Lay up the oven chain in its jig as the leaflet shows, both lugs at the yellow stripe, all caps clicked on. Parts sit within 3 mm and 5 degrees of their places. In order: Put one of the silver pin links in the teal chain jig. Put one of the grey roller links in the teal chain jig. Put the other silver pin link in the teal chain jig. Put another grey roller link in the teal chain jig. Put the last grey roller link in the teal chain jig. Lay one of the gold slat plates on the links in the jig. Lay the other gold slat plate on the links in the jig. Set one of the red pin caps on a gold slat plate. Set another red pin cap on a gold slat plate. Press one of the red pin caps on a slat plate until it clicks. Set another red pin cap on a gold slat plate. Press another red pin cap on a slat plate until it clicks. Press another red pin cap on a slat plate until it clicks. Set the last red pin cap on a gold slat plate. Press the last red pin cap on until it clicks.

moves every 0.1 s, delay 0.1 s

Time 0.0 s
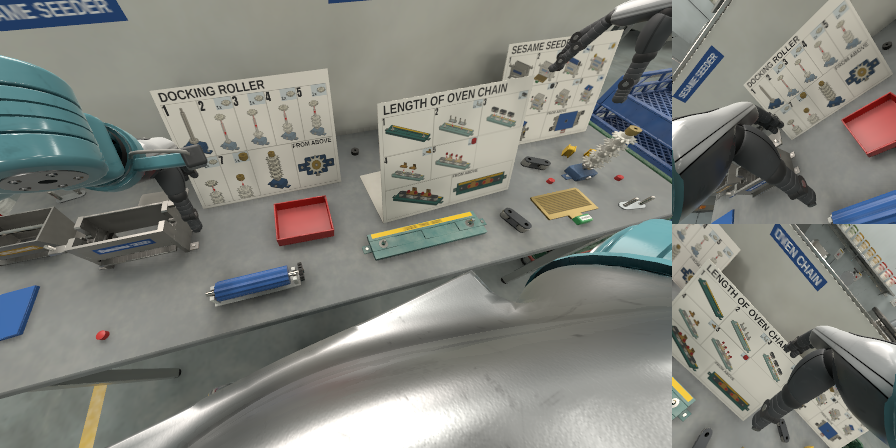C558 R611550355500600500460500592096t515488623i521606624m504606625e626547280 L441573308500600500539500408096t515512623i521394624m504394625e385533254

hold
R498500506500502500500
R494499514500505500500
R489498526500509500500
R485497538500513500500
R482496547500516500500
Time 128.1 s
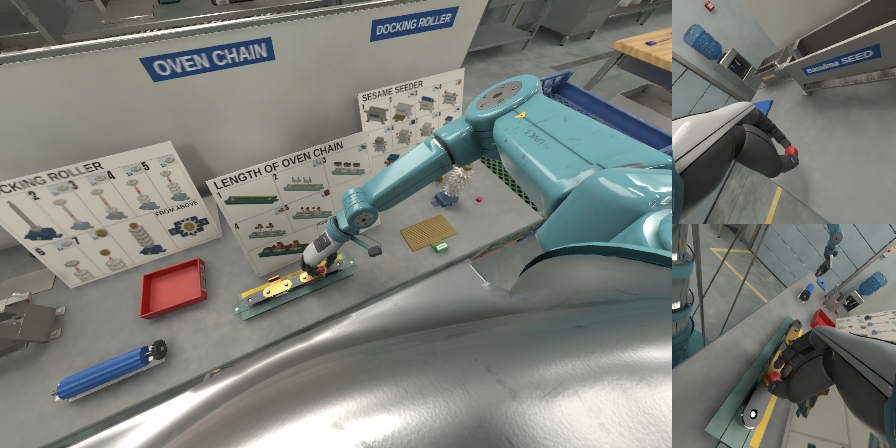C558 R490643305500600499408500461024t515527625i524566625m507565626e568551330 L307640216500600499595500468004t515467624i515439625m507456563e388567170

R513477502500510499500 L541491531501520500500
R522481504500515500500 L541491532500520499500
R529486505500518500500 L541492532500520499500
R536493505500519500500 L540494532501520499500
R541498506500519500500 L540495531501520499500
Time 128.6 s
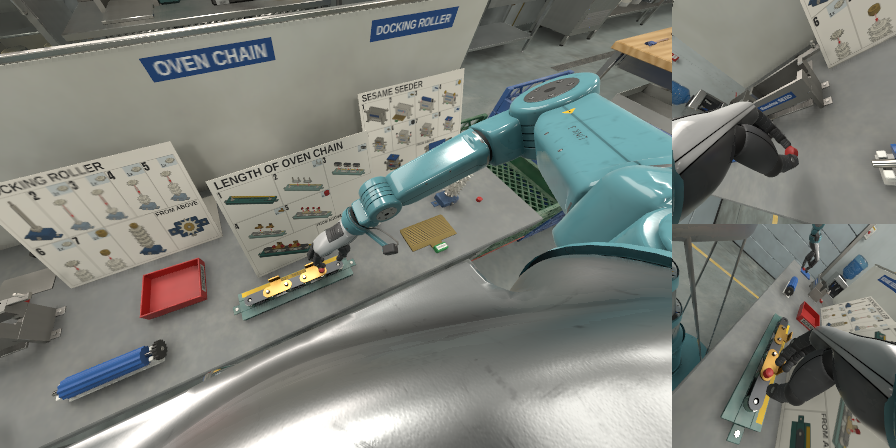C558 R499634307500600499402500480030t515524625i524569625m507570626e584551326 L327636231499600499579500439005t515467624i515439625m507455562e392566164

R546503506500519500500 L541495531500520500500e496491499
R549506507500519500500 L542495531500520500500e494491501
R552508507500519500500 L542496530500520499500
R554509507500519500500 L542496529500520499500
R554509508500518500500 L543496528500519499500
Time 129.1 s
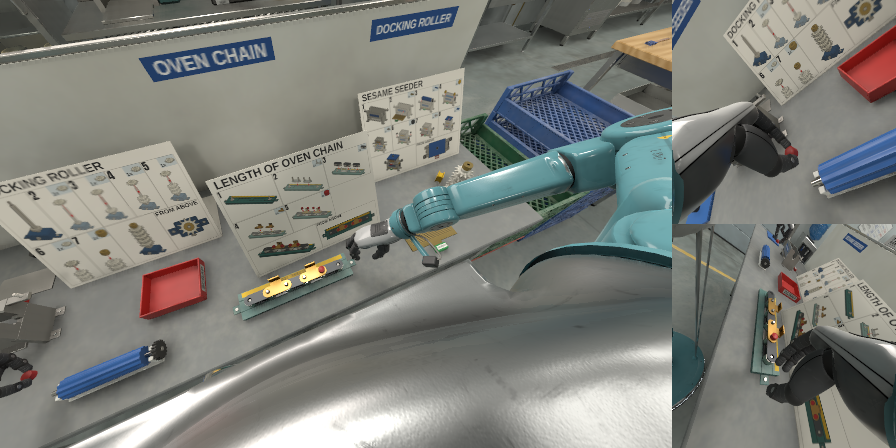C558 R526635310500600499402500518030t515524625i524569625m507570626e614549303 L351633248499600499549500413005t515467624i515439625m507455562e389562165

R554509508500518499500 L543497528501519499500
R554509509500518499500 L544497527501520499500
R555508510500517500500 L545497526500520500500
R555505511500517500500 L545498525500520500500
R555504511500517500500 L546498524500520499500
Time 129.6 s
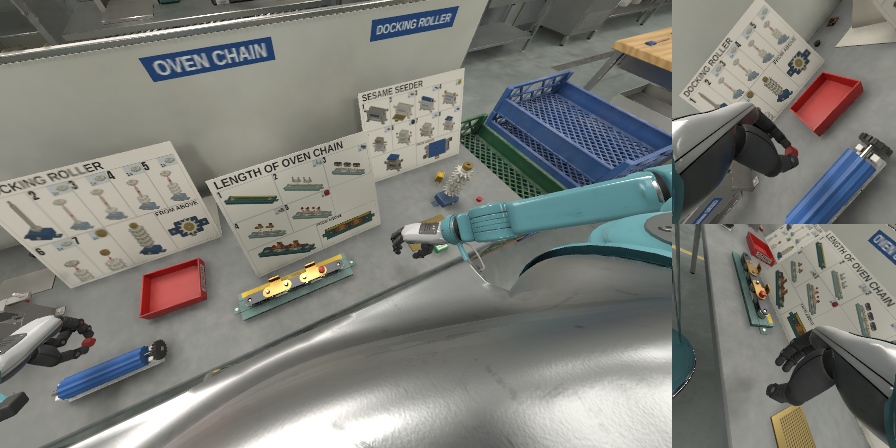C558 R555640315499600500413500549030t515524625i524569625m507570626e625539287 L375631263499600500516500401005t515467624i515439625m507455562e383558172

R554503512500517500500 L546498522500519499500
R553502514500517500500 L547499521501519499500
R553500516500517499500 L548499520501520499500
R552498519500517499500 L548499519500520500500
R551497522500516500500 L549500518500520500500
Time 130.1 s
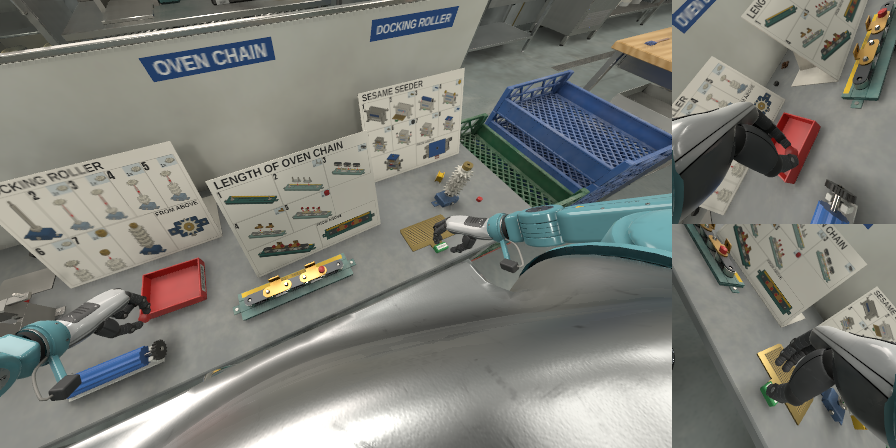C558 R581640321499600500429500571030t515524625i524569625m507570626e629535275 L397631273499600500483500401005t515467624i515439625m507455562e379562181

R550496525500516500500 L549501517500520499500
R548495528500516499500 L549501516500519499500
R546495531500516499500 L549501516500519499500
R543496536500515500500 L549501516500520500500
R539497539500514500500 L549502515500520500500
